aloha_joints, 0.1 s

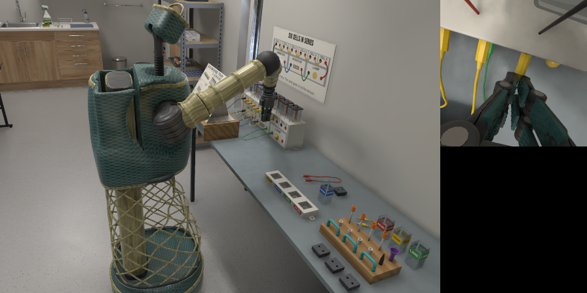R joints 118 -10 51 77 -48 -59 60, 742 273 144, 2 1 -100, 9 -100 -1, 6. Torso joints 628. Base. Camera -147 -1508 957, 28 84 -46, 96 -29 5
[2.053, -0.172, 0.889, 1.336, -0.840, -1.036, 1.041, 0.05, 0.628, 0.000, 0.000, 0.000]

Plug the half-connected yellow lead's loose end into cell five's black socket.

[2.040, -0.176, 0.884, 1.302, -0.841, -1.041, 1.019, 0.00, 0.628, 0.000, 0.000, 0.000]
